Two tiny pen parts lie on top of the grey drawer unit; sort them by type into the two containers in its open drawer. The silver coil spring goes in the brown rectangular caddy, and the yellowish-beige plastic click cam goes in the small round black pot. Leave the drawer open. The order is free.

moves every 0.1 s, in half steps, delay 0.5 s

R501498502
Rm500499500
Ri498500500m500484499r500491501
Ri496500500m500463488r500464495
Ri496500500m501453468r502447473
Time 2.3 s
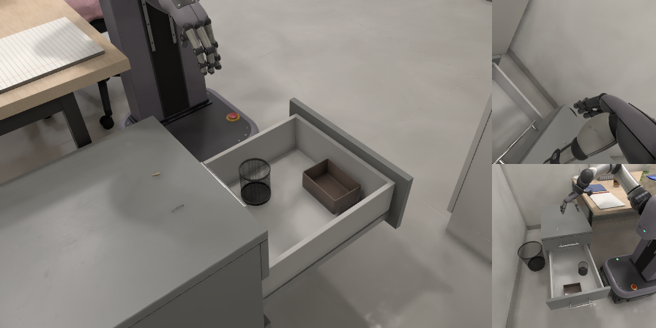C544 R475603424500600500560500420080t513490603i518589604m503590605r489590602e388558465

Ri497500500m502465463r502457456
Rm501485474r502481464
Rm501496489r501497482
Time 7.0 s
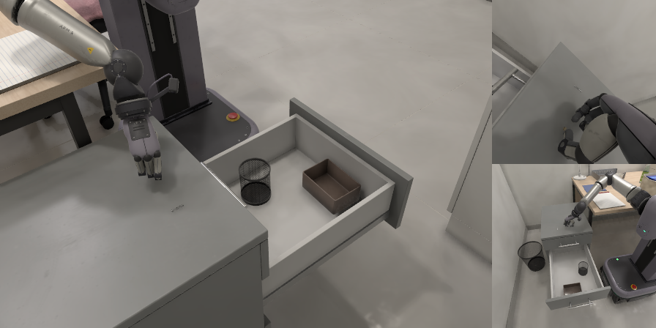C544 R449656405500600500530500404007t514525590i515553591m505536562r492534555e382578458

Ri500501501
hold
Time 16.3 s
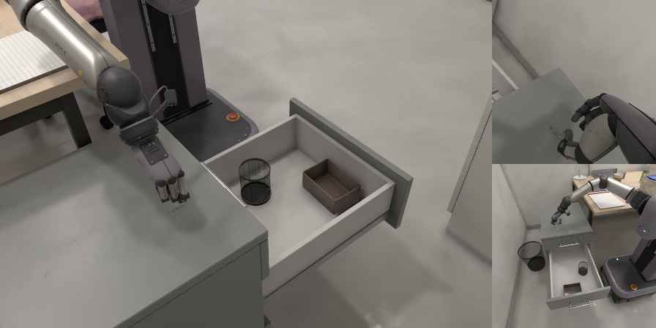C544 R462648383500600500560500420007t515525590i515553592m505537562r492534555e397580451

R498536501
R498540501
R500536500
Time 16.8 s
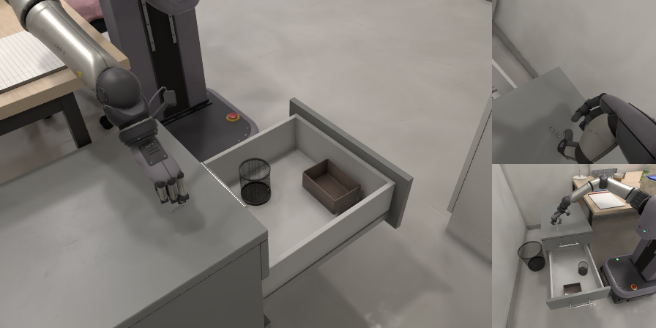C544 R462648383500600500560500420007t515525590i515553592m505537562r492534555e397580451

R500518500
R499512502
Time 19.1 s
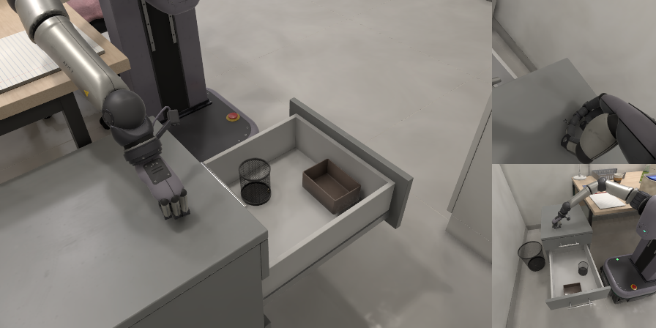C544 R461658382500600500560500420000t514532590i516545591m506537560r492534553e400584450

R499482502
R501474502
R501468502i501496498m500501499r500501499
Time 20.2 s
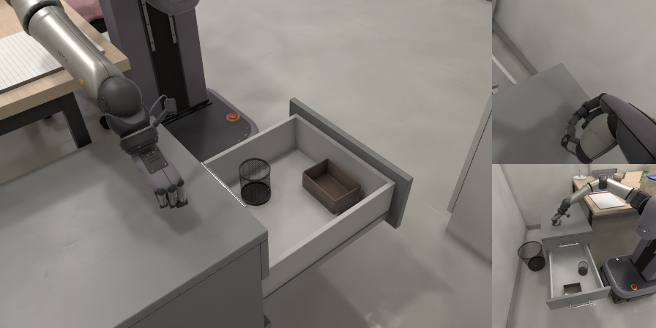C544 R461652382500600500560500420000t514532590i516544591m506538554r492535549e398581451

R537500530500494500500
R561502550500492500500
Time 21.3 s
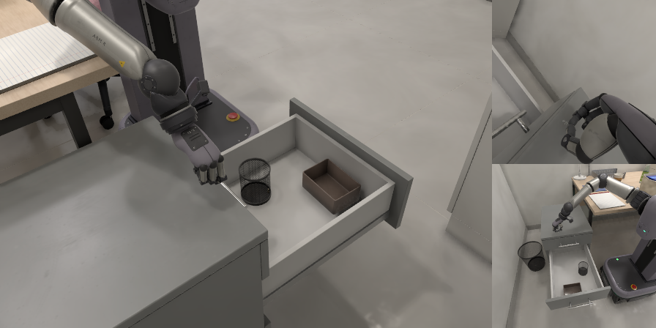C544 R479652397500600500567500425000t514532590i516544591m506538554r492535549e405577451

R599556592502480499500
R596566588500480500500
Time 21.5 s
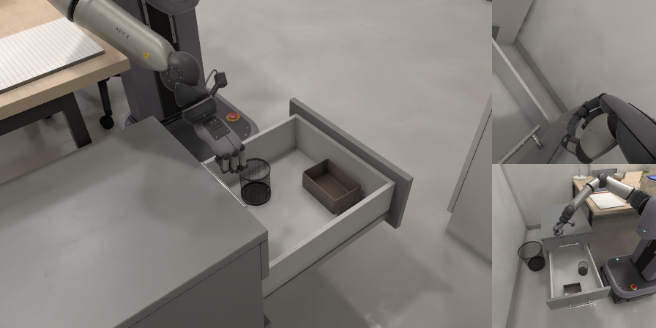C544 R488652404500600500570500428000t514532590i516544591m506538554r492535549e410575451

R588580584500480500500
R581590580499480498500
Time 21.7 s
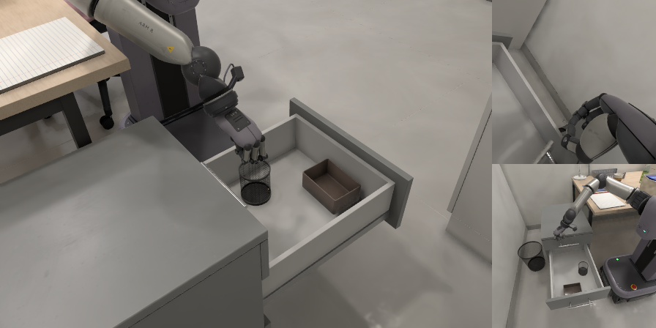C544 R496654411499600500573500431000t514532590i516544591m506538554r492535549e417574451

R574600576499478498500
R569606573499478498500
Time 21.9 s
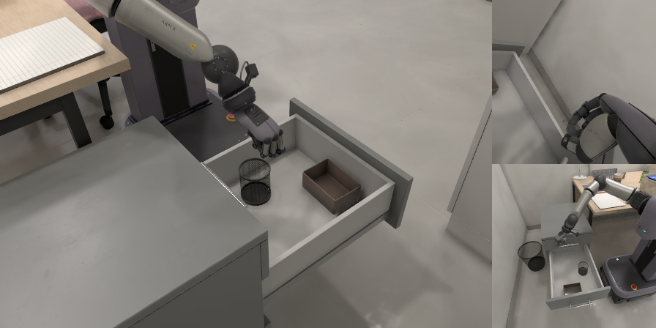C544 R505658418500600500576500435000t514532590i516544591m506538554r492535549e423575452

R564612570500478500500
R562612569500480500500
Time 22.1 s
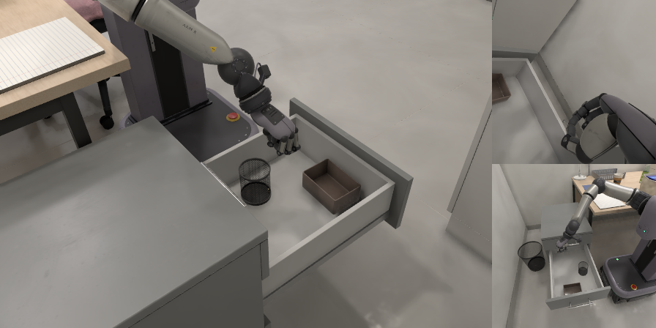C544 R512663425499600500580500439000t514532590i516544591m506538554r492535549e430577452

R561612565500482500500
R560608563499484498500
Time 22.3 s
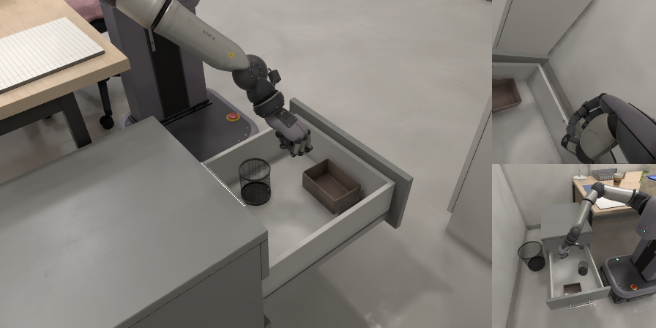C544 R518671431500600500583500444000t514532590i516544591m506538554r492535549e437581453

R558598557499486498500
R555588552
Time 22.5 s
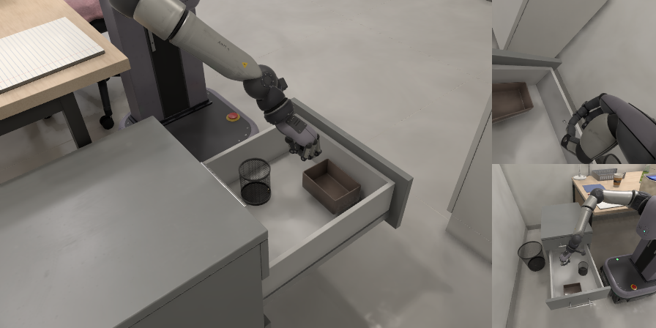C544 R524679437500600500586500449000t514532590i516544591m506538554r492535549e443587455

R551574543
R545562538
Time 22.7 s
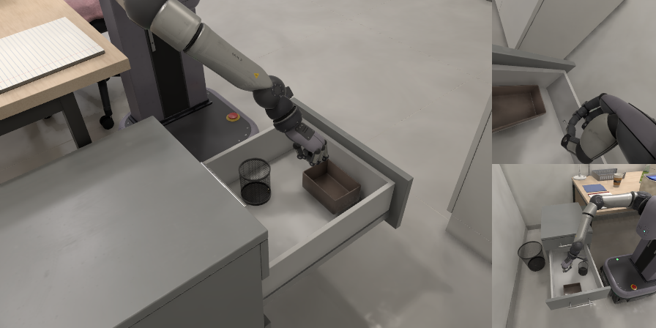C544 R529688442499600500589501454000t514532590i516544591m506538554r492535549e449595457

R537548530
R529536523
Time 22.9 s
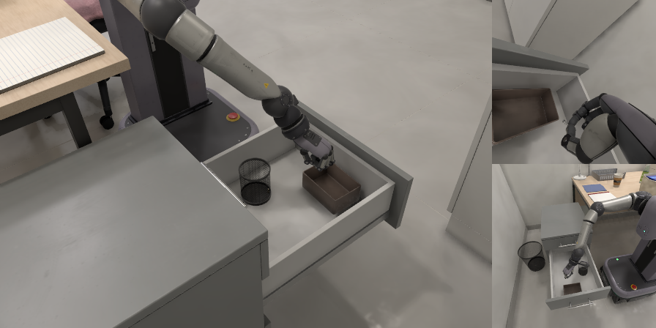C544 R533697447500600500591501458000t514532590i516544591m506538554r492535549e455602461

R518522514
hold
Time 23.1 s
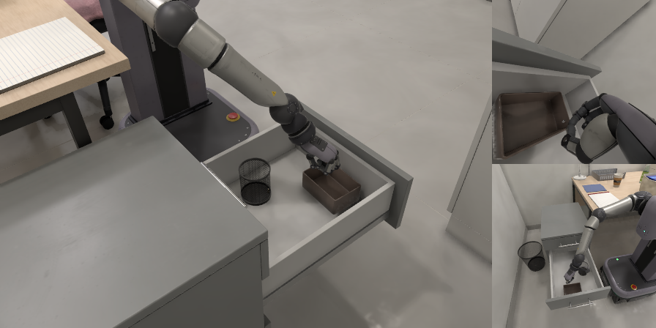C544 R538704451500600500592501460000t514532590i516544591m506538554r492535549e459610466

R505502503
R501500502500498500500
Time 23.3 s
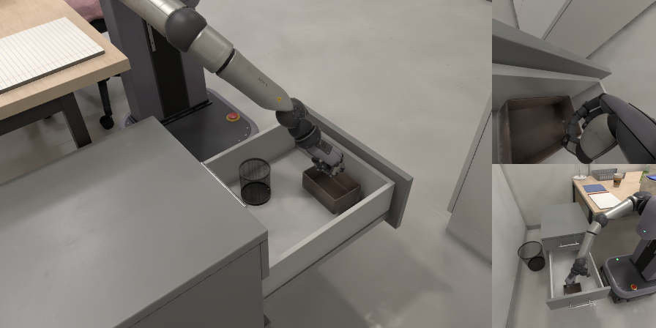C544 R541709454500600500592500461000t514532590i516544591m506538554r492535549e463616471

hold
hold
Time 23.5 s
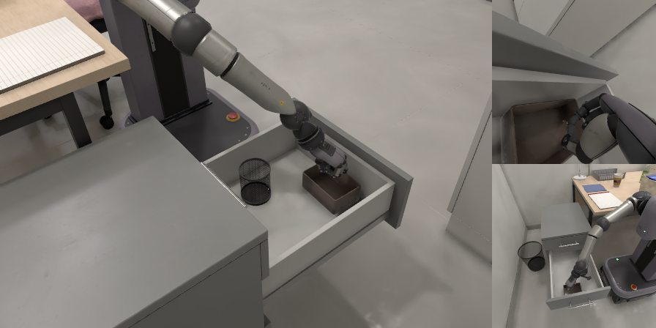C544 R543712455500600500592500461000t514532590i516544591m506538554r492535549e464621475

R500498500
hold
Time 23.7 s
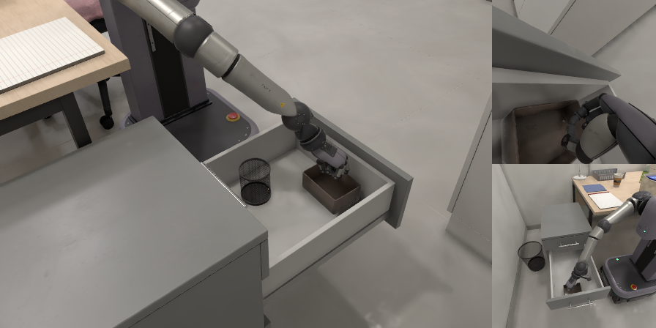C544 R544713456500600500592500461000t514532590i516544591m506538554r492535549e465623477

hold
hold
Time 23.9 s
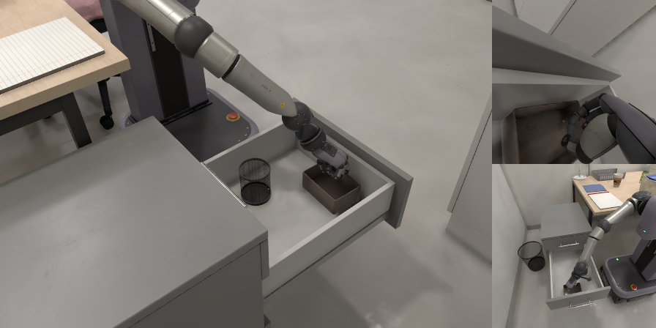C544 R544713456500600500592500461000t514532590i516544591m506538554r492535549e465623478

R500500500
R500508500e498512501
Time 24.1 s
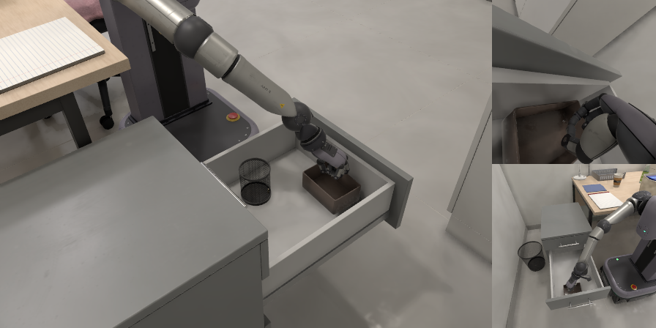C544 R544713456500600500592500461000t514532590i516544591m506538554r492535549e465624477

R500526500e498528501
R500544500e498548501
R500560500t501503499r500501499e499562504
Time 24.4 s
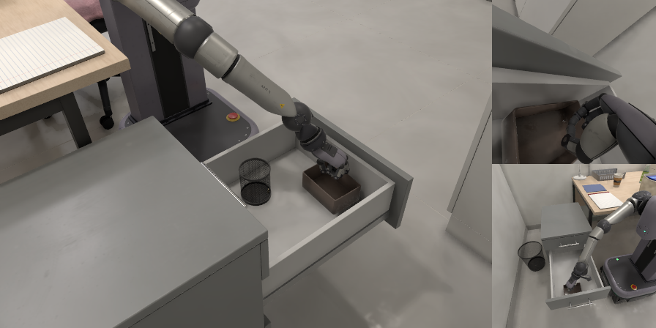C544 R544713456500600500592500461000t514532590i516544591m506538554r492535549e465624477

R500564500e500568506
R501562502e501564504
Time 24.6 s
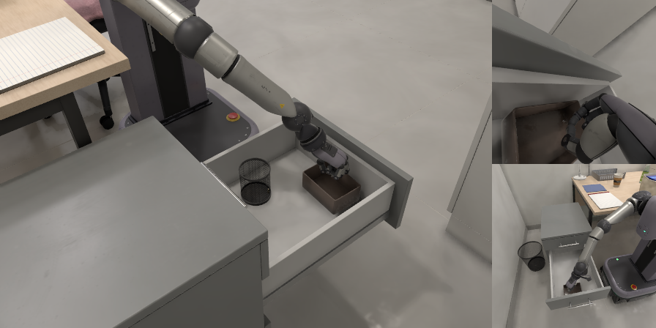C544 R544713456500600500592500461000t514532590i516544591m506538554r492535549e465624477

R501548502e501548496
Re500528494
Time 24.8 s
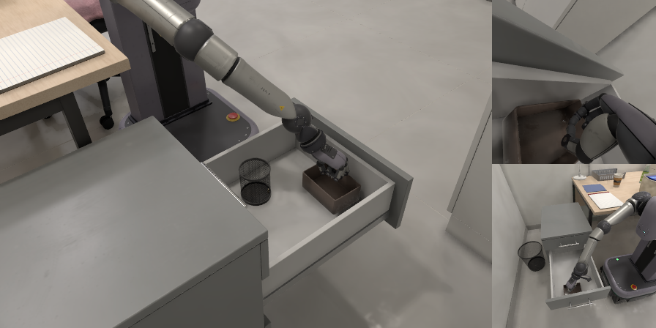C544 R544715456500600500592500461000t514532590i516544591m506538554r492535549e465625478

R500512500
hold
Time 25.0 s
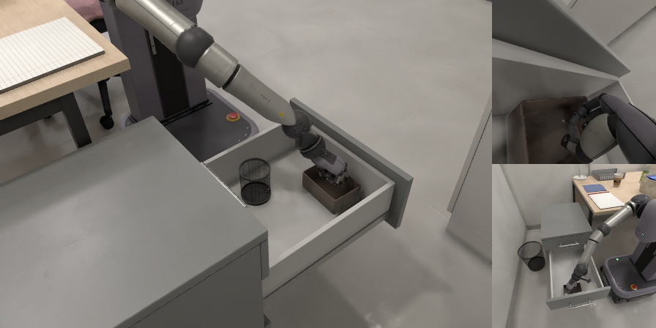C544 R544720456500600500592500461000t515532590i516544591m506538554r492535548e464630478

hold
hold
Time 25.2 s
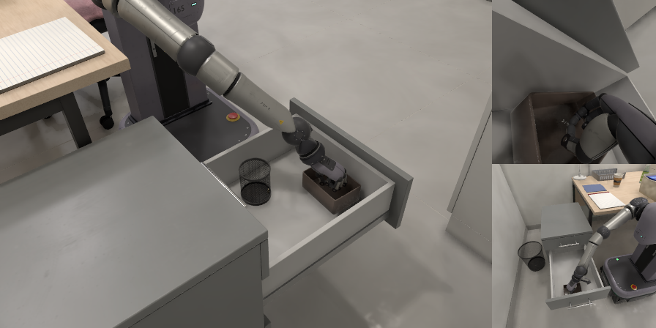C544 R544725456500600500592500461000t515532590i516544591m506538554r492536548e464635478

hold
R500498500t500501500i500498499
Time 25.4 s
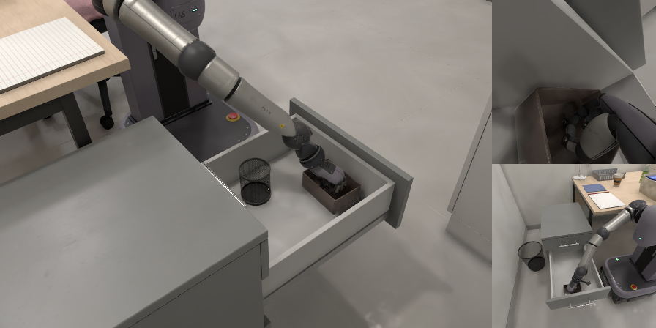C544 R544728456500600500592500461000t515532590i516544591m506538554r492536548e465638478

R500496500t500500499i500499500
R500494500t500498500i500502500
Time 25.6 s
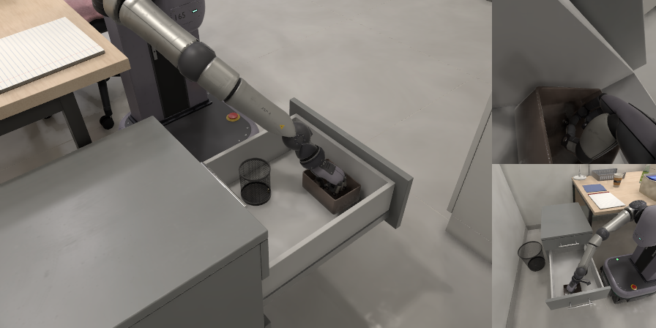C544 R544728456500600500592500461000t515532590i516544591m506538554r492536548e464639478

R500490500t500497500i500503500
R500476500t500496500i500505500
R498456501t500495500i499507500m500499503r500499503
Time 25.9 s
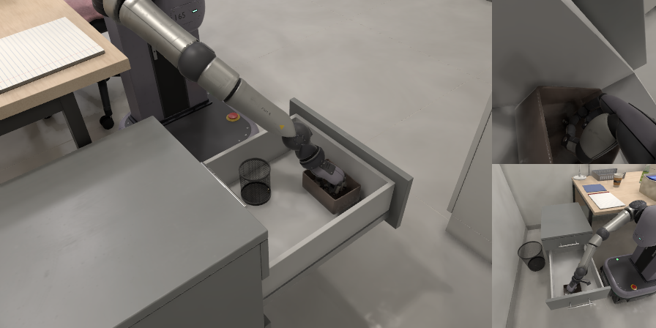C544 R544728456500600500592500461000t515532590i516544591m506538554r492536548e464639478

R498432501i499506500m500500505r500498505
R499412502m500500505r500498505
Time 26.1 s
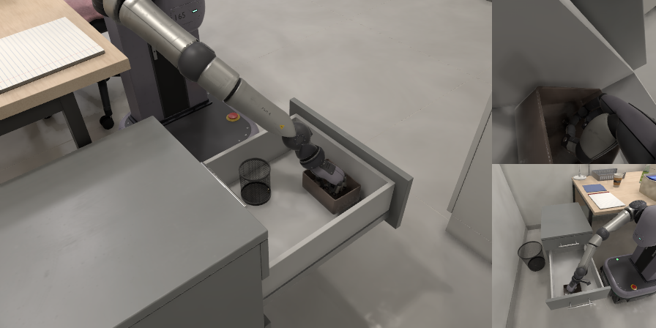C544 R544728456500600500592500461000t515532590i516544592m506538554r492536548e464639478

R501394502m500500505r500499504e487400458
R501380504r500500503e486396462
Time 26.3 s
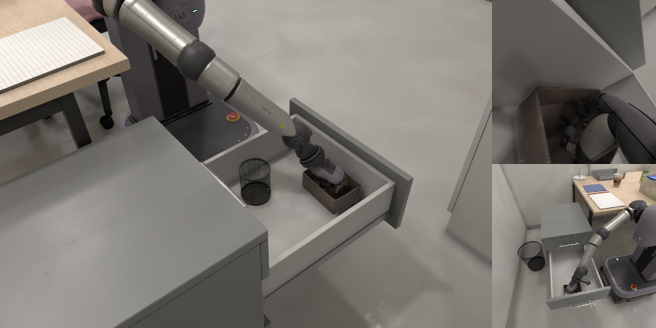C544 R544727456500600500592500461000t515530590i516546591m506538554r492536548e464638477

R506372509e486400469
R512372513m500500501e487404483
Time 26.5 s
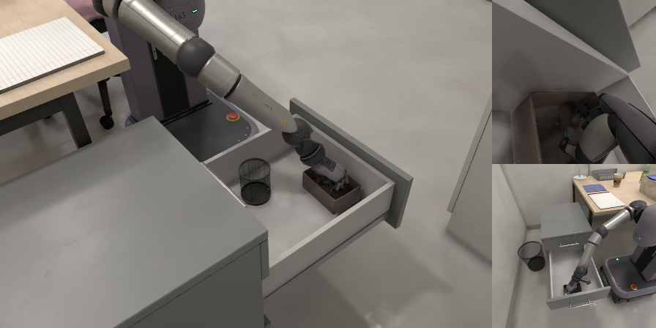C544 R544724456500600500592500461004t515527590i516551591m506537556r492535549e465635475

R514382515e492418492
R515394517e488432495
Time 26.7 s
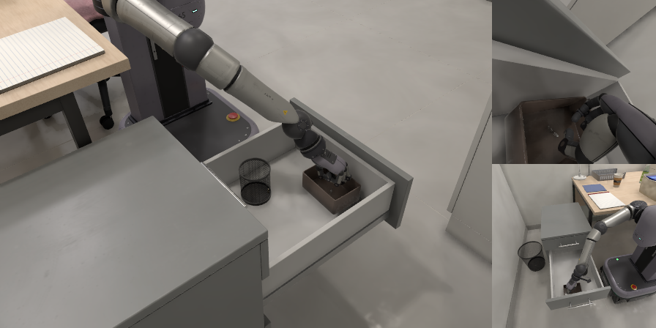C544 R544717456500600500592500461006t515526590i515553592m506537559r492534553e465628472

R514412513
R511430511
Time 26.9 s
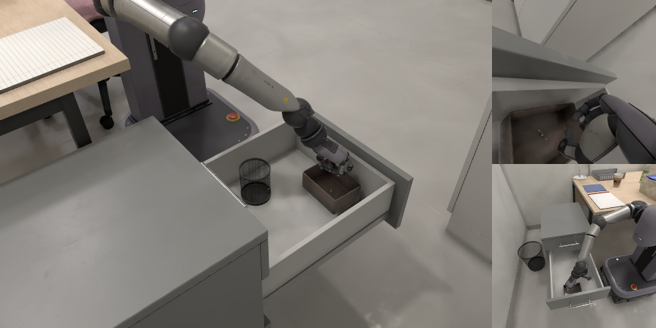C544 R545707456500600500592500461007t515526590i515553592m506537561r492534555e464620469

R508454508
hold
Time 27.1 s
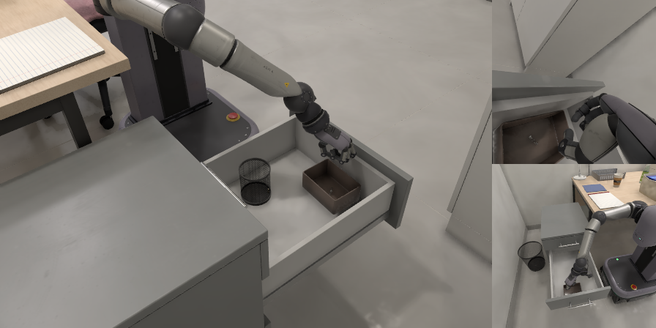C544 R546697457500600500592500461007t515526590i515553592m506537562r492534555e463612467

hold
hold
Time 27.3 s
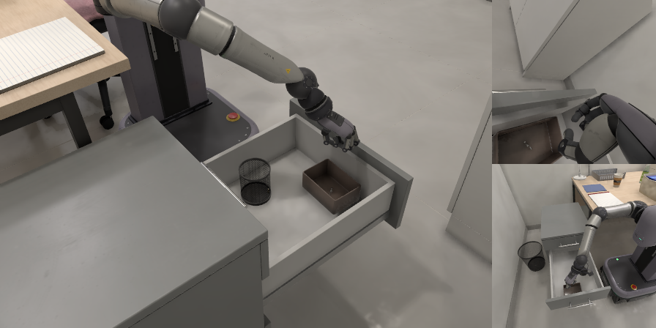C544 R547689458500600500592500461007t515526590i515553592m506537562r492534555e462606467

hold
hold
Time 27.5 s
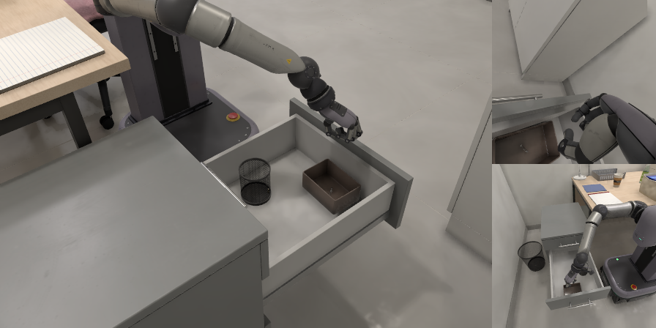C544 R548684459500600500592500461007t515526590i515553592m506537562r492534555e461603467

hold
hold
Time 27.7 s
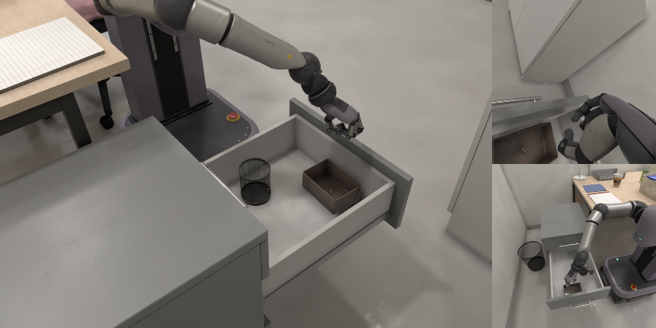C544 R548682459500600500592500461007t515526590i515553592m506537562r492534555e461601467

hold
hold
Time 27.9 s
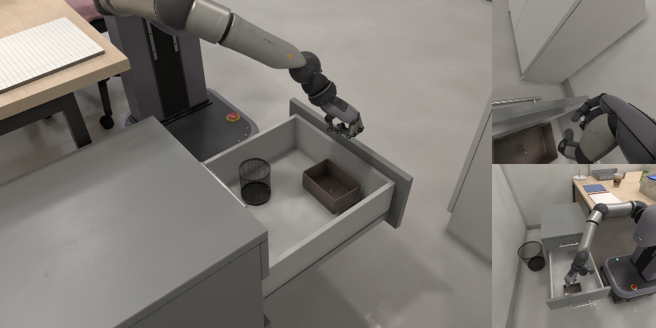C544 R548682459500600500592500461007t515526590i515553592m506537562r492534555e461601467

hold
hold
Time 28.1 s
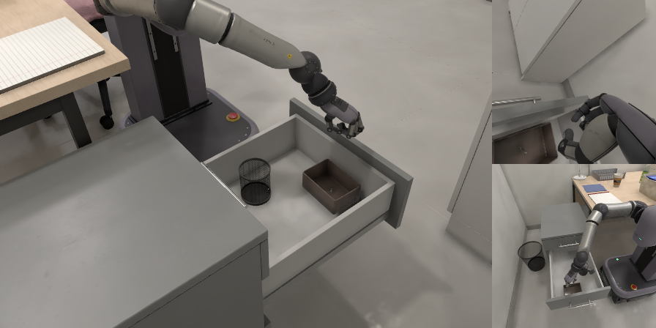C544 R548682459500600500592500461007t515526590i515553592m506537562r492534555e461601467

hold
hold
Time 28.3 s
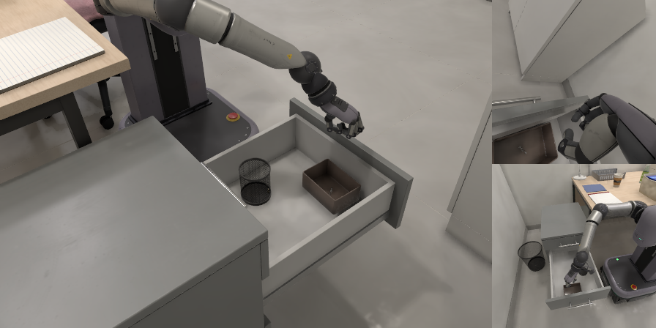C544 R548682459500600500592500461007t515526590i515553592m506537562r492534555e461601467

hold
hold
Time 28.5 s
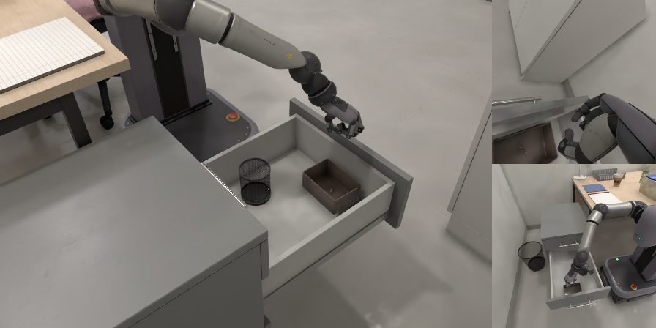C544 R548682459500600500592500461007t515526590i515553592m506537562r492534555e461601467

done
